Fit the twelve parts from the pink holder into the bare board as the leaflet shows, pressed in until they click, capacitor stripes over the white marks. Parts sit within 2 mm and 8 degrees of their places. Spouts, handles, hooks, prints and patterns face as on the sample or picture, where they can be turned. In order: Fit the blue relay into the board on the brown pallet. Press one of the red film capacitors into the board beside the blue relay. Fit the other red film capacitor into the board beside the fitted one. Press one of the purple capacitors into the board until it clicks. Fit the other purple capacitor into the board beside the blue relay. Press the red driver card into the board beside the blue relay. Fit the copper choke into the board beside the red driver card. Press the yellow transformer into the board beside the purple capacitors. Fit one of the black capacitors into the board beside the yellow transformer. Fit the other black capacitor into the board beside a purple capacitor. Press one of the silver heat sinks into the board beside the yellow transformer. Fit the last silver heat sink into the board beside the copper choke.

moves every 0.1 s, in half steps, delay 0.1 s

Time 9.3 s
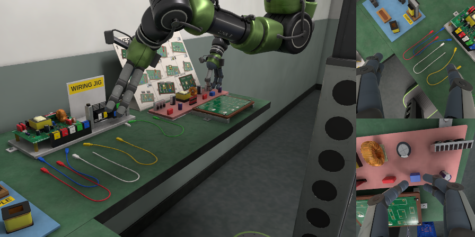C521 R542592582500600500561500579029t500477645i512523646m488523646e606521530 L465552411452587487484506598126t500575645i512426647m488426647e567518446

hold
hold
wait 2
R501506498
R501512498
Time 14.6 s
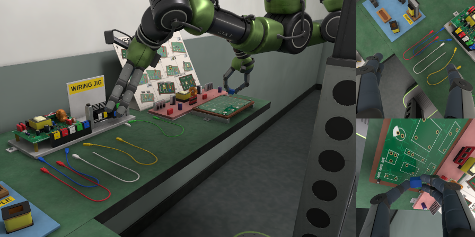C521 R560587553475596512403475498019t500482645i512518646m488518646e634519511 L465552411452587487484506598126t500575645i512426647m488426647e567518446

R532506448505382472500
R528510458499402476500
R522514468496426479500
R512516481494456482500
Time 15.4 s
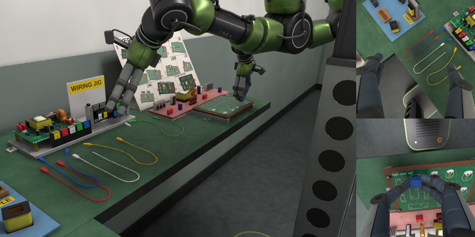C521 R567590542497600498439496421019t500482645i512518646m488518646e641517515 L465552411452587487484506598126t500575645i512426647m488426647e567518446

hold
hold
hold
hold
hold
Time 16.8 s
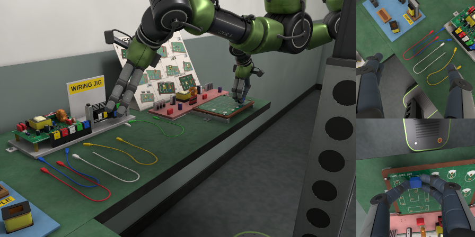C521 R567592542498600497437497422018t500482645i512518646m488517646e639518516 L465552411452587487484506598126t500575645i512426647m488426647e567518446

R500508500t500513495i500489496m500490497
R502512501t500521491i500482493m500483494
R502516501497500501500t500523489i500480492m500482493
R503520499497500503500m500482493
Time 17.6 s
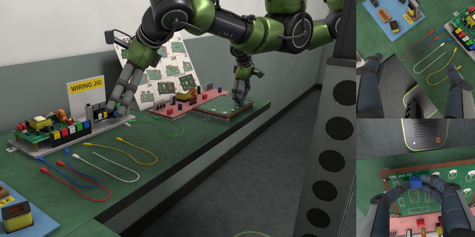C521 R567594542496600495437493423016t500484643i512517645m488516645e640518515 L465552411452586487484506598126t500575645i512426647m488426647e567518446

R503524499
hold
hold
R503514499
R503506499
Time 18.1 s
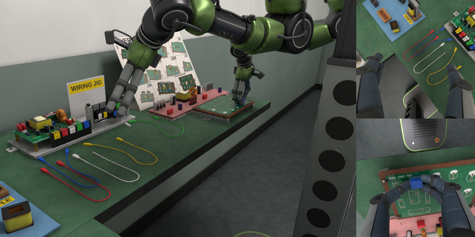C521 R567595542495600494437492423016t500484643i512518645m488517645e640518514 L465552411452586487484506598126t500575645i512426647m488426647e567518446

R503500499
R503496499
hold
hold
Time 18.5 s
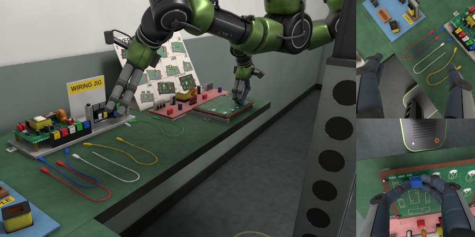C521 R567594542496600493437492423016t500484643i512518646m488517646e640518514 L465552411452587487484506598126t500575645i512426647m488426647e567518446

hold
Rt500517493i500485495m500486495
Rt500506498i500495499m500495499
Rt500499500i500501500m500501500
Rt500498500i500502500m500502500
Rt500498500i500503500m500502500
hold
Rt500499500
Rm500501499
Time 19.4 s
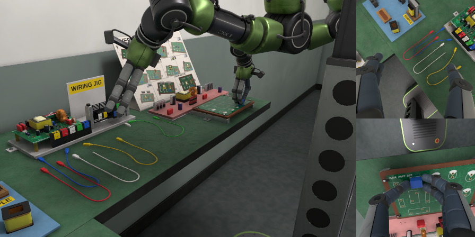C521 R567594542496600493437492423023t500481644i512522647m488520646e640518514 L465552411452587487484506598126t500575645i512426647m488426647e567518446

R501496498
R500486500
R498472499499498502500
R484460496501488503500t500499501m500501501
R462454487502474501500t500497501i500501500m500502501
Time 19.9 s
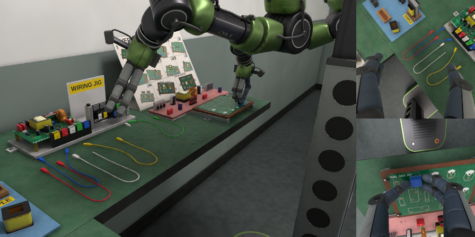C521 R567592542496600493437492423024t500480644i512522647m488521646e640517514 L465552411452587487484506598126t500575645i512426647m488426647e567518446

R417466474504448502500t500496501
R375482461506424502500t500497501
R341494449507402503500t500498501
R323498442507390503500
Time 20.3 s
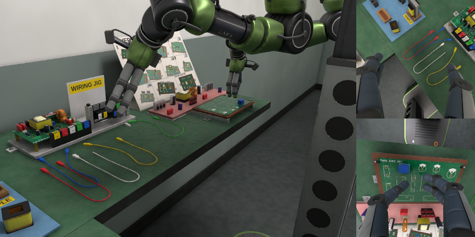C521 R555586539496600494459493409028t500477645i512523647m488523646e635519518 L465552411452586487484506598126t500575645i512426647m488426647e567518446

R313498440508382501500
R313498440508382501500t500499500
R316498441507382503500
R326500445506388502500
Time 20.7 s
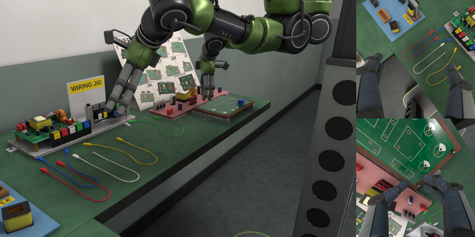C521 R524586529499600497524497403029t500476645i512523647m488523646e614521520 L465552411452587487484506598126t500575645i512426647m488426647e567518446

R354508455504408502500
R390518467502430501500
R437526480501458503500
R472528490
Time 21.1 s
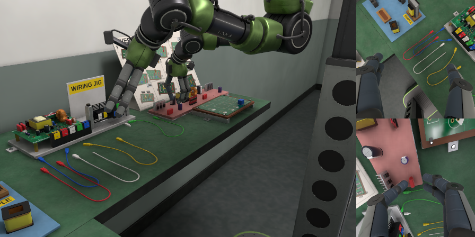C521 R498587521501600500573499432030t500475645i512523647m488523646e595519518 L465552411452587487484506598126t500575645i512426647m488426647e567518446

R494522498
hold
hold
hold
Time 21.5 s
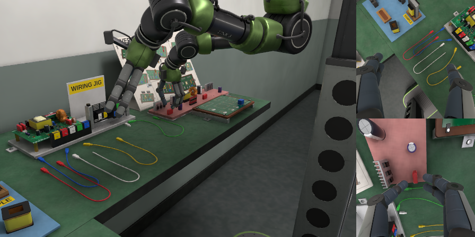C521 R494591520500600500579500439030t500475645i512523647m488523646e592519518 L465552411452587487484506598126t500575645i512426647m488426647e567518446

hold
R502502501t500504500i500496500m500496500
R504504502t500505500i500495500m500495500
R504506502i500495500
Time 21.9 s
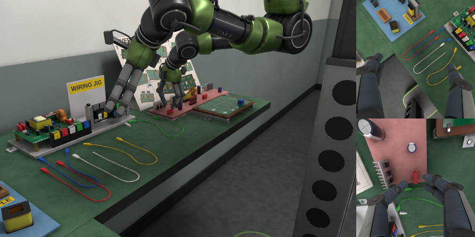C521 R494591520500600500579500438029t500476645i512522647m488522646e592519518 L465552411452587487484506598126t500575645i512426647m488426647e567518446

R504508502t500501500i500499500m500499500
R502516501t500504499i500497499m500497499
R502522501t500501500i500499500m500499500
R503522499t500504499i500496499m500497499
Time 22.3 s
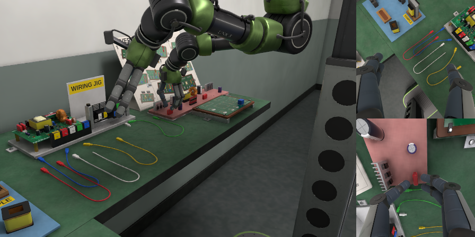C521 R494593520500600500579500438021t500480645i512518646m488518646e592519518 L465552411452587487484506598126t500575645i512426647m488426647e567518446

R503516499t500506498i500494499m500495499
R503508499500500500500t500501500i500499500m500499500
Rt500498501i500502501m500501501
hold
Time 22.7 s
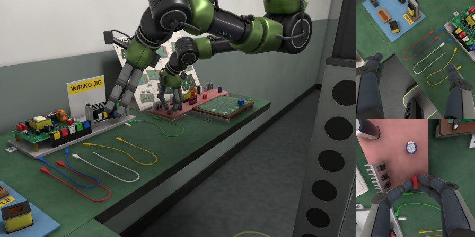C521 R494596520500600500579500438012t500485644i512514646m488514645e591519518 L465552411452587487484506598126t500575645i512426647m488426647e567518446

hold
hold
Rt500504500i500496500m500496500
Ri500495500m500495500
Rt500505500i500495500m500495500
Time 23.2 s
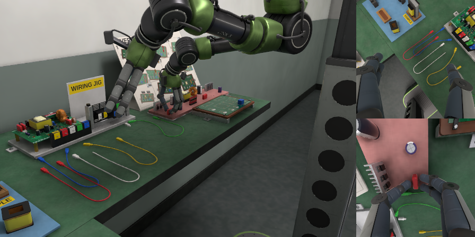C521 R494596520500600500579500438015t500483645i512516647m488515647e591519518 L465552411452587487484506598126t500575645i512426647m488426647e567518446

Rt500505500i500494500m500495500
Rt500505500i500495500m500495500
Rt500501500i500499500m500499500
Rt500504498i500497498m500497498
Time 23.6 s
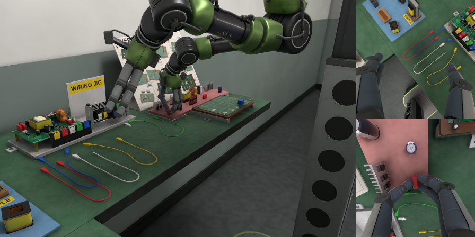C521 R494596520500600500579500438008t500487646i512512648m488511647e591519518 L465552411452587487484506598126t500575645i512426647m488426647e567518446

Rt500507496i500495497m500495497
R502498501t500509496i500493497m500493497
R504486502
R509470504500504500500
R531450513500516500500
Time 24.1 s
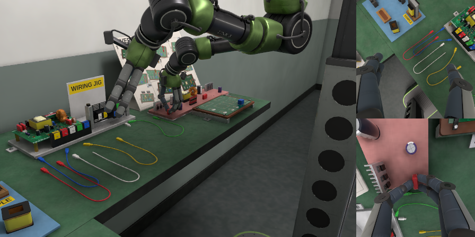C521 R494596520500600500579500438006t500488645i512511647m488511646e591519518 L465552411452587487484506598126t500575645i512426647m488426647e567518446

R559438524497534501500i500493497
R607450544497560501500
R646470560497584501500
R675488575498600499500
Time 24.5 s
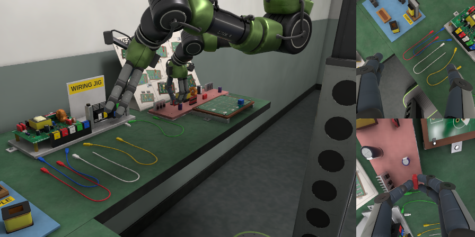C521 R502587524499600499567500426006t500488645i512511646m488511646e600520519 L465552411452587487484506598126t500575645i512426647m488426647e567518446

R686496579496608498500
R691500583496612498500 L502498501
R691500581496612498500
R690500581497610497500
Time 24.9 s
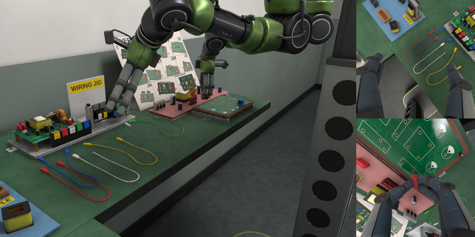C521 R532586537498600497513497401006t500488645i512511646m488511646e621521520 L465552411452587487484506598126t500575645i512426647m488426647e567518446

R681502575497604497500
R650508560497588497500
R613514545497566497500
R567520528499540497500
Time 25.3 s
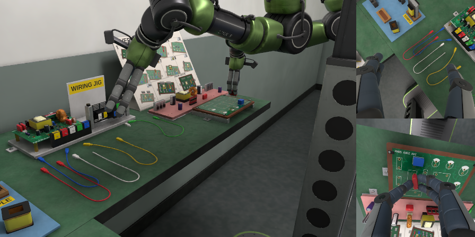C521 R562586549496600496454495411006t500488645i512511646m488511646e638518513 L465552411452587487484506598126t500575645i512426647m488426647e567518446

R533522514
R511516505501508498500
R504508502501502498500
hold
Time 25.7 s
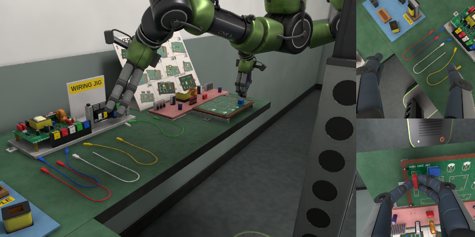C521 R571589553497600496439494421006t500488645i512511646m488511646e640517509 L465552411452587487484506598126t500575645i512426647m488426647e567518446

hold
hold
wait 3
R501502498
R501504498502500501500
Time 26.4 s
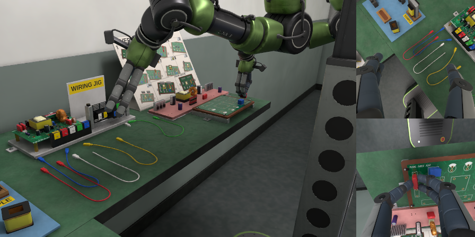C521 R571590553497600496439495421006t500488645i512511646m488511646e640517509 L465552411452587487484506598126t500575645i512426647m488426647e567518446

R501508498
R501512498
R500512500
R500512500
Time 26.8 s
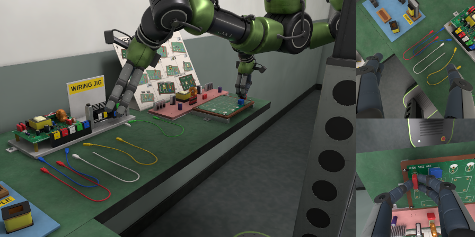C521 R571591553497600497439496421006t500488645i512511646m488511646e640517510 L465552411452587487484506598126t500575645i512426647m488426647e567518446

hold
hold
hold
R502508501t500513495i500489496m500488495
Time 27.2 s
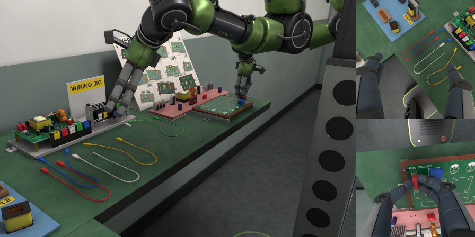C521 R571592553497600497439496421006t500488645i512511646m488511646e640517510 L465552411452587487484506598126t500575645i512426647m488426647e567518446

R502512501t500521489i500482492m500481491
R502516501497500501500t500523487i500480491m500480490
R502520501
R504524502495500502500t500522489m500479490
R504526502495500502500
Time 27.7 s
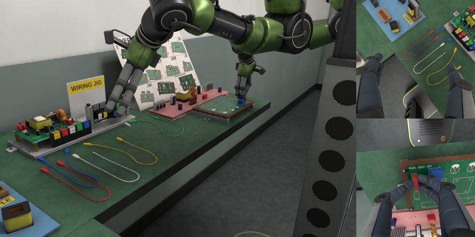C521 R571593553496600496439495421004t500490643i512511646m488511646e640517509 L465552411452587487484506598126t500575645i512426647m488426647e567518446

R504524502497500503500t500522488m500480491
hold
R502524501497500501500
hold
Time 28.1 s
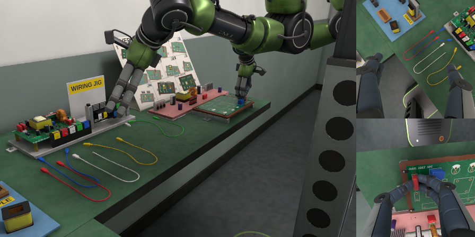C521 R571594553494600494439492421004t500490643i512511646m488511646e640517509 L465552411452586487484506598126t500575645i512426647m488426647e567518446

hold
hold
R502514501
R503506499
R502500501
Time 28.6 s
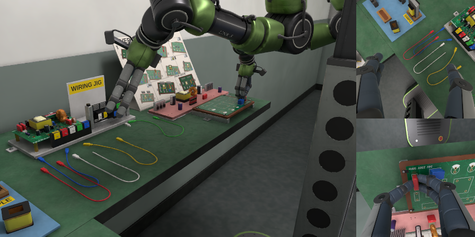C521 R571594553494600494439491421004t500490643i512511646m488511646e640517508 L465552411452587487484506598126t500575645i512426647m488426647e567518446

R502496501
hold
hold
hold
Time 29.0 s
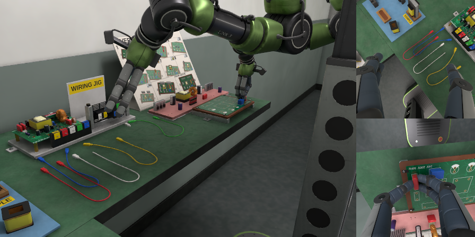C521 R571593553494600493439491421004t500489643i512511646m488511646e640517508 L465552411452587487484506598126t500575645i512426647m488426647e567518446

Rt500517492i500485494m500485494
Rt500506498i500495498m500495498
Rt500499500i500501500m500501500
Rt500498500i500502500m500502500
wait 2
R503498499
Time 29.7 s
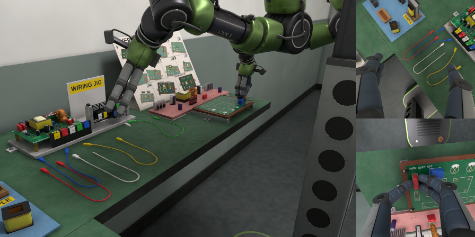C521 R571593553494600493439491421010t500487644i512514647m488514646e640517508 L465552411452587487484506598126t500575645i512426647m488426647e567518446

R500486500500498500500
R497472501500494500500
R482462506502478501500
R464462513504458502500
R435474527508424501500t500499501i500502500m500501500
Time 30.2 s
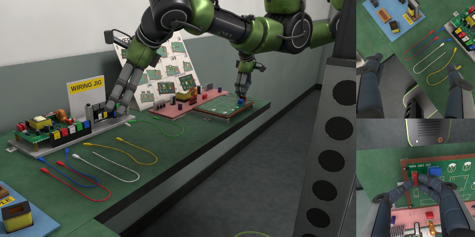C521 R570589553495600493442491419010t500487644i512514647m488514646e640517508 L465552411452587487484506598126t500575645i512426647m488426647e567518446

R409486538510396502500t500498501m500502500
R390496545510374502500t500497501
R383498547510364502500t500498501
R382498549510362502500t500498501
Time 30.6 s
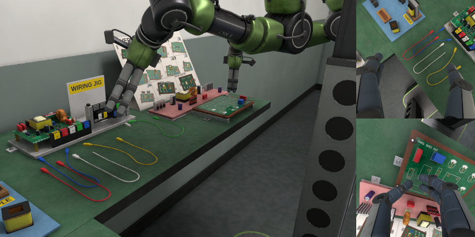C521 R557586559497600495492495400013t500485644i512515647m488515646e636518511 L465552411452587487484506598126t500575645i512426647m488426647e567518446

R388500547510368502500
R405508541508392501500
R429518531506418502500
R457524519504452502500
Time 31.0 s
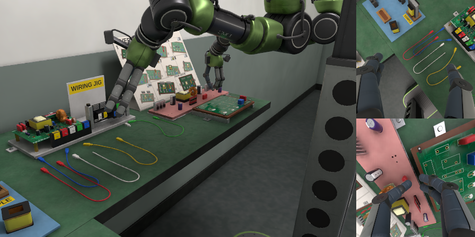C521 R538587567501600499564499423015t500483645i512515647m488515646e625521514 L465552411452587487484506598126t500575645i512426647m488426647e567518446

R481526509501476503500
R497520503
hold
hold
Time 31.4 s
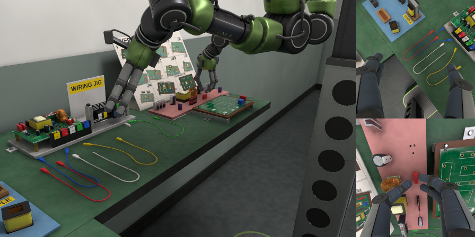C521 R532591569500600500579500438015t500483645i512515647m488515646e620521517 L465552411452587487484506598126t500575645i512426647m488426647e567518446

R501500498500500500500
hold
R501498498
hold
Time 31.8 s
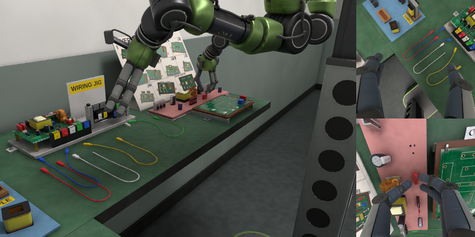C521 R532591569500600500579500439015t500483645i512515647m488515646e620521517 L465552411452587487484506598126t500575645i512426647m488426647e567518446

R503502499
R503508499
R503516499
R503522499
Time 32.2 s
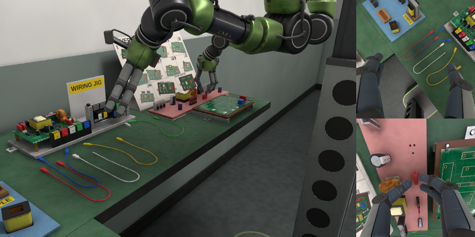C521 R532592569500600500579500439015t500483645i512515647m488515646e620521517 L465552411452587487484506598126t500575645i512426647m488426647e567518446

R501522498
R501520498
R500514500
hold
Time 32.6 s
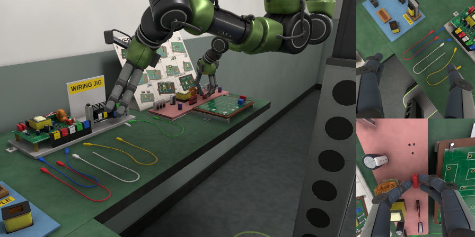C521 R532596569500600500579500439015t500483645i512515647m488515646e619521517 L465552411452587487484506598126t500575645i512426647m488426647e567518446

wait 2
R503498499
hold
Rt500504500i500496500m500496500
Rt500505500i500495500
Rt500505500i500495500m500496500
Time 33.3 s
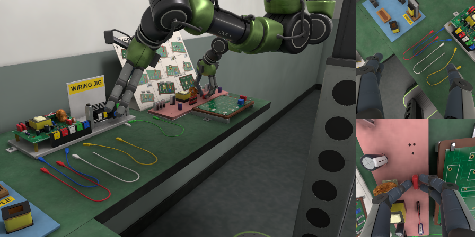C521 R532596569500600500579500439014t500484645i512515647m488515646e619521517 L465552411452587487484506598126t500575645i512426647m488426647e567518446

Rt500505500i500495500m500495500
Rt500502499i500498499m500499499
Rt500505497i500496498m500497498
Rt500508496i500494497m500494497
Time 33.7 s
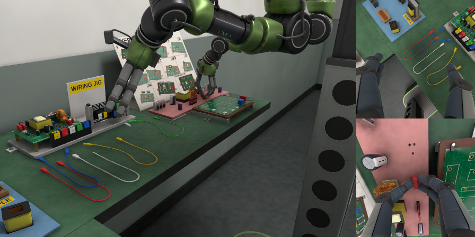C521 R532596569500600500579500439008t500487646i512512647m488512647e619521517 L465552411452587487484506598126t500575645i512426647m488426647e567518446

Rt500509496i500493497
Rt500508497
R503490499
R505480498500504500500t500507497
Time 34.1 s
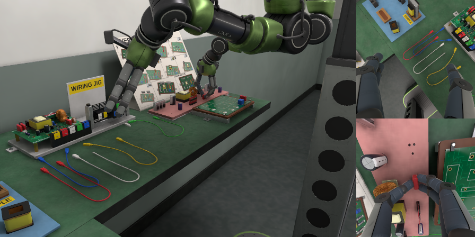C521 R532596569500600500579500439006t500488645i512511647m488512646e619521517 L465552411452587487484506598126t500575645i512426647m488426647e567518446

R515460495500520500500
R530448491499544502500
R552452485497576501500
R572468478497606501500
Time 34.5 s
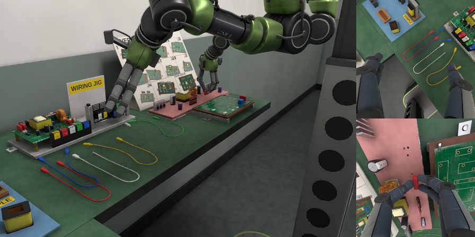C521 R535590568500600499569500427006t500488645i512511647m488512646e622521516 L465552411452587487484506598126t500575645i512426647m488426647e567518446

R583484476496628500500
R589494474496638500500
R588498476496638500500
R585500477496632498500
